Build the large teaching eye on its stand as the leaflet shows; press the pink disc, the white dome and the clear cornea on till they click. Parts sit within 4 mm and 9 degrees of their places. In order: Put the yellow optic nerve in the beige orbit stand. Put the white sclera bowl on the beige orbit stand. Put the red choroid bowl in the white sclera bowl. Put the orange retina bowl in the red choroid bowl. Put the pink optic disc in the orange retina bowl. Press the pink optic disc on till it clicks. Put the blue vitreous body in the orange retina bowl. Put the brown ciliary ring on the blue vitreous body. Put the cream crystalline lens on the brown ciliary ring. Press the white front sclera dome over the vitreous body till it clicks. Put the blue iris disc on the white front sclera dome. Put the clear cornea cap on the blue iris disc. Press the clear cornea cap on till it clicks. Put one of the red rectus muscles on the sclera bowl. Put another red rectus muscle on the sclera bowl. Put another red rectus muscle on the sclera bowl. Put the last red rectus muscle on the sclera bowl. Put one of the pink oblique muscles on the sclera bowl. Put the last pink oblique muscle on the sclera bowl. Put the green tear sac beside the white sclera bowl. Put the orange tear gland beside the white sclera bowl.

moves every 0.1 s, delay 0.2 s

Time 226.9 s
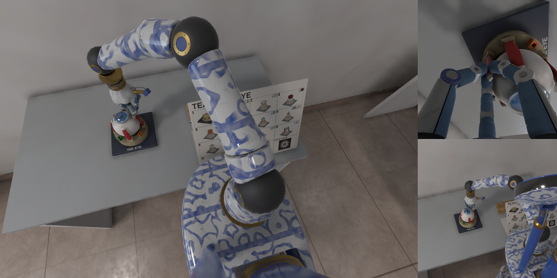C564 R425661366500600502444502417006t500491647i511505648m489505648e495566338 E485564

Ri499500500m501500500
Rt500499500i501500500m499500500
Rt500498500i501501500m499501500
Rt500497500i502501500m498501500
Rt500497500m498501500
Rt500494500i505503499m495503499
Rt500493500i505504499
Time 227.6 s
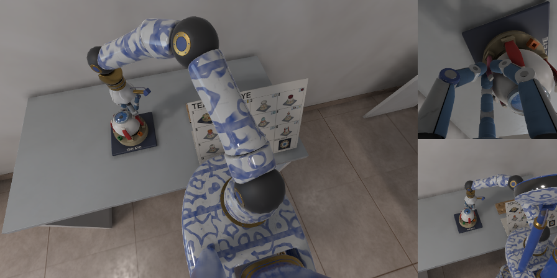C564 R425661366500600502444502417010t500489647i513506648m487506649e495566338 E485564

Ri504504499m497502499
Rm499501499
Ri501503500
hold
Rm501500500
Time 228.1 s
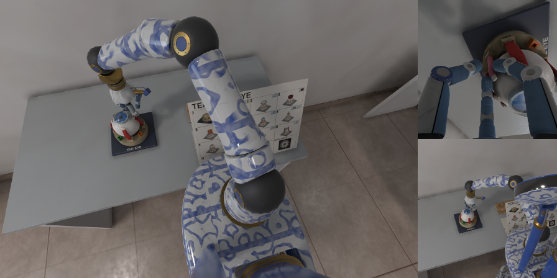C564 R425661366500600502444502417020t500482647i517508646m484509647e495566338 E485564

R501500500
R501500501i500503500
hold
R501499502
R502495504
R504489507i500501501
